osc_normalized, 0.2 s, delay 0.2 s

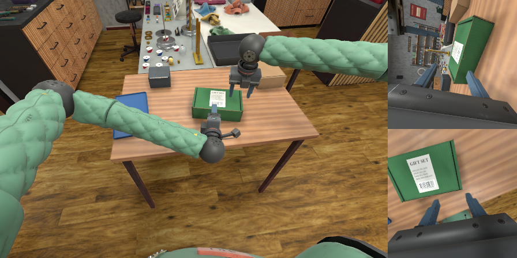R 721 -249 171, 11 -2 -99, -19 -98 0, 62. L 657 -132 122, 96 -19 -21, -21 4 -98, 70. Head -5 50. Camera 140 -10 666, 63 -5 -77, -8 -100 0

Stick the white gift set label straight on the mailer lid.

[-0.033, -0.059, 0.043, 0.005, -0.026, -0.001, -0.28, -0.003, 0.001, 0.001, 0.000, 0.000, 0.000, -0.28, 0.000, 0.000]
